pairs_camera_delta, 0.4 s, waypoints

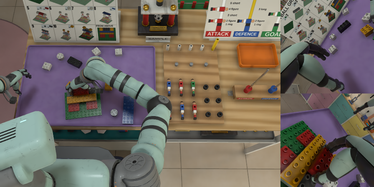R -264 -12 1174, -1 34 94, -99 14 -6, 64, tips 13 2 104, 20 78 105, 5 78 105. L -485 -37 1106, 0 34 94, -31 89 -32, 66, tips 13 0 105, 20 -79 105, 5 -79 106. Base. Camera 1949, 0 -35 -94

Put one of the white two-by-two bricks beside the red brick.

R: position x=+0 y=-7 z=-17 grip=+9 thumb thumb_x=+0 thumb_y=-5 thumb_z=+0 index index_x=+0 index_y=+3 index_z=+0 middle middle_x=+0 middle_y=+4 middle_z=+0 | L: position x=+0 y=+0 z=+0 grip=+1 thumb thumb_x=+0 thumb_y=-1 thumb_z=+0 index index_x=+0 index_y=+1 index_z=+0 middle middle_x=+0 middle_y=+0 middle_z=+0 | base forward=+0 left=+0 turn_left=+0.0
